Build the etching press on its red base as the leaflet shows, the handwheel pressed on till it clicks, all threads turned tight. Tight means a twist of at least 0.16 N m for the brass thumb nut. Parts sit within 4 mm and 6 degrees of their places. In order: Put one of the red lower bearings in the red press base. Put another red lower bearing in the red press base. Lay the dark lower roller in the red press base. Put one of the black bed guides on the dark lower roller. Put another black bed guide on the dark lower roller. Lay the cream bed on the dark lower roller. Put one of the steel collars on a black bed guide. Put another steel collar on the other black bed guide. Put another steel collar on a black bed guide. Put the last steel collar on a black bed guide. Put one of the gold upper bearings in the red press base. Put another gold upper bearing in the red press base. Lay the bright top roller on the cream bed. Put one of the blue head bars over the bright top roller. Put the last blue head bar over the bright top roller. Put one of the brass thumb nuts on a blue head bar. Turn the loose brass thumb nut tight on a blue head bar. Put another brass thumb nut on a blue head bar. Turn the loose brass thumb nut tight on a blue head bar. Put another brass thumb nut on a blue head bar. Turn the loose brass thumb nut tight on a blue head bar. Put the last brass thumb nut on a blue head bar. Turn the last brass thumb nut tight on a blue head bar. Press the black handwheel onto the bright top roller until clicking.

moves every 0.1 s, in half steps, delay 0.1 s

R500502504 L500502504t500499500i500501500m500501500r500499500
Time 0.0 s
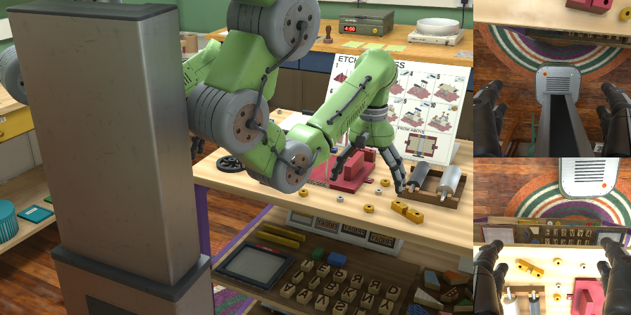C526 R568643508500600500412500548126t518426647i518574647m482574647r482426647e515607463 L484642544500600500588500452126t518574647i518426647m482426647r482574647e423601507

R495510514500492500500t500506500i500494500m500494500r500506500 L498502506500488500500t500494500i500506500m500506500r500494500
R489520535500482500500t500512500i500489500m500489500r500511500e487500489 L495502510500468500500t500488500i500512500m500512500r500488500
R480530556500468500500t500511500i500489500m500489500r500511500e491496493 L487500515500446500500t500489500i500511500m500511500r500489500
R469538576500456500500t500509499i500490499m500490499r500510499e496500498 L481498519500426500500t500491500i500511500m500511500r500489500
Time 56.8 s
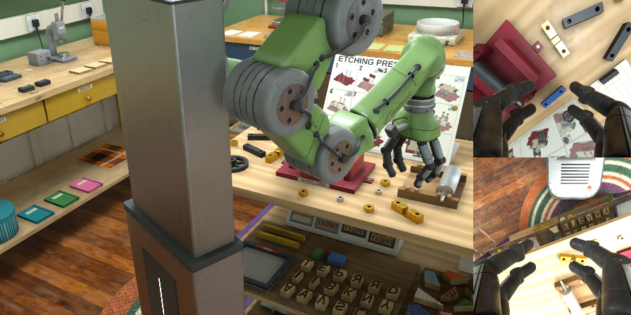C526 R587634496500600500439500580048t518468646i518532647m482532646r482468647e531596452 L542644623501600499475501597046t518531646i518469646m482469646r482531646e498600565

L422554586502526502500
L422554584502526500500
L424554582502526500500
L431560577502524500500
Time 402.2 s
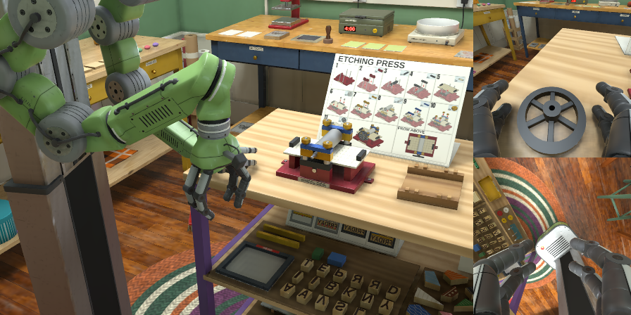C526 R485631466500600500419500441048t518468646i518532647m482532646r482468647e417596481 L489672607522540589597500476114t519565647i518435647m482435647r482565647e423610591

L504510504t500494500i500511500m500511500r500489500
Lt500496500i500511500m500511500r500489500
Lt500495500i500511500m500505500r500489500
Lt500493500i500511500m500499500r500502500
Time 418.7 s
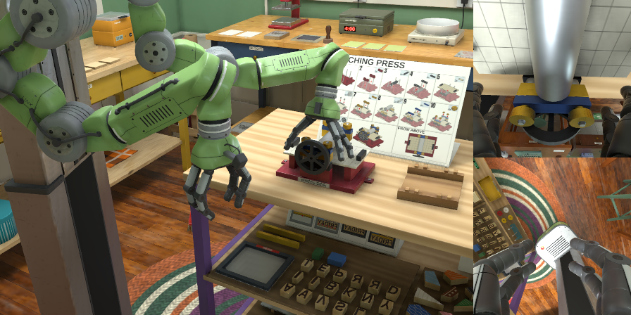C526 R485631466500600500419500441048t518468646i518532647m482532646r482468647e416596481 L548655572481593468586500448126t519594635i518406635m482421645r482580645e485597582

L497426490537500479500
L485432483539500479500
L459458461529502486500
L433488437514500495500
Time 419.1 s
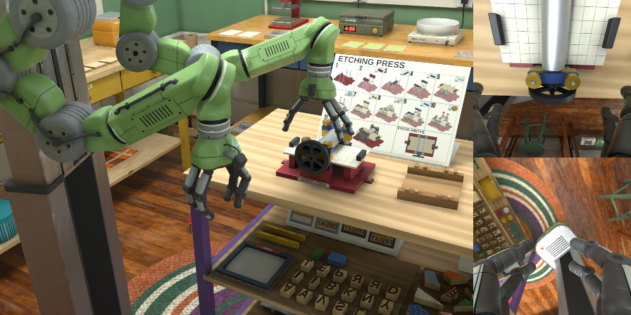C526 R485631466500600500419500441048t518468646i518532647m482532646r482468647e416596481 L546637571497600494586499448126t519594635i518406635m482421645r482580645e475594576

L418506426504500500500
L416512426
L416514426
L416514424e430498505
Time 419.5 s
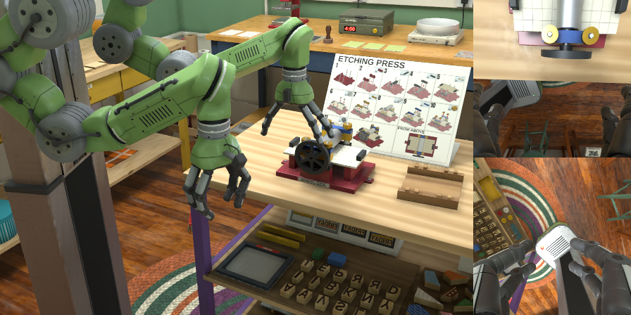C526 R485631466500600500419500441048t518468646i518532647m482532646r482468647e416596481 L529635556501600500585499448126t519594635i518406635m482421645r482580645e459596573

L419514428e439496511
L427514435e453500513
L444512450
L463508467
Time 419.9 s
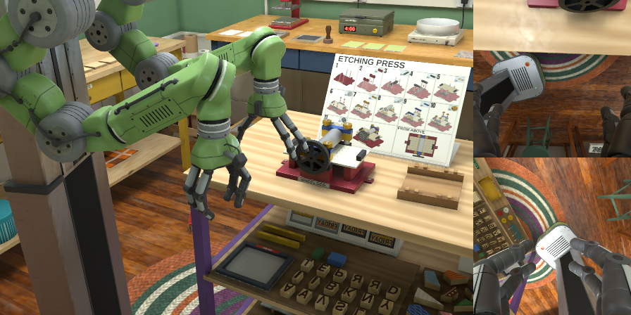C526 R485631466500600500419500441048t518468646i518532647m482532646r482468647e417596481 L511637541501600501585499448126t519594635i518406635m482421645r482580645e447597575

L483508483
hold
hold
L502504502
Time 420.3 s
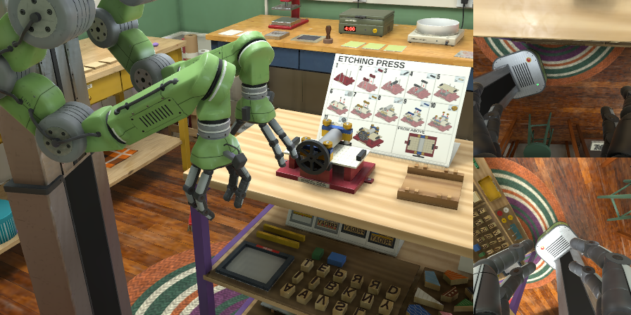C526 R485631466500600500419500441048t518468646i518532647m482532646r482468647e417596481 L506638536500600500585500448126t519594635i518406635m482421645r482580645e445598576

hold
hold
hold
hold
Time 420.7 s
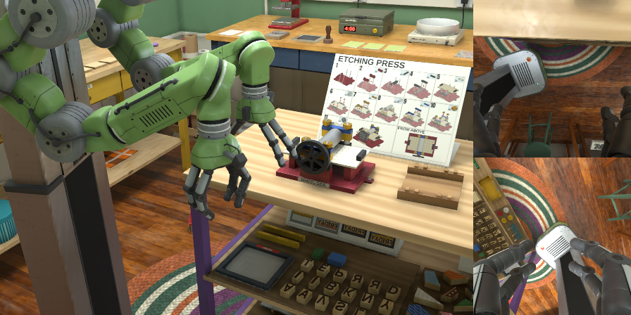C526 R485631466500600500419500441048t518468646i518532647m482532646r482468647e416596481 L505638536500600500585500448126t519594635i518406635m482421645r482580645e445598576

hold
hold
hold
hold
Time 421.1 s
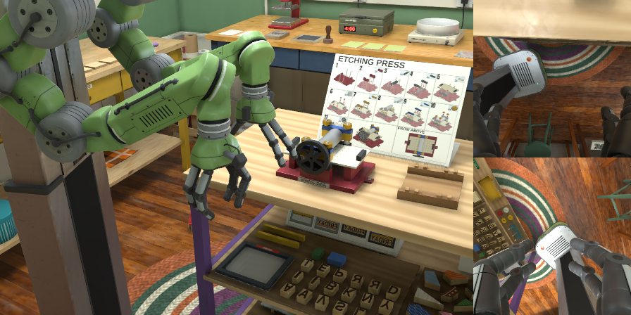C526 R485631466500600500419500441048t518468646i518532647m482532646r482468647e417596481 L505638536500600500585500448126t519594635i518406635m482421645r482580645e445598576

done
